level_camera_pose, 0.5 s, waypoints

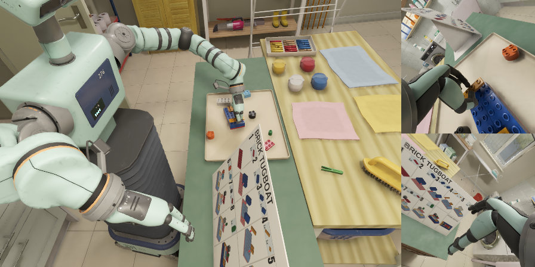R -111 396 150, -1 100 0, 98 1 -22, 81, tips 13 -10 103, 18 89 104, 3 90 105. L 77 700 695, -1 100 0, -17 0 98, 5, tips 15 -25 91, 15 -49 92, 5 -38 53. Base. Camera 748, -8 74 67, 99 11 0
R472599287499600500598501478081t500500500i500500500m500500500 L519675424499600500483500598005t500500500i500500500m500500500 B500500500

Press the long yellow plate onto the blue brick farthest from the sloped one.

L520678424501600500482500598000t500494497i501507497
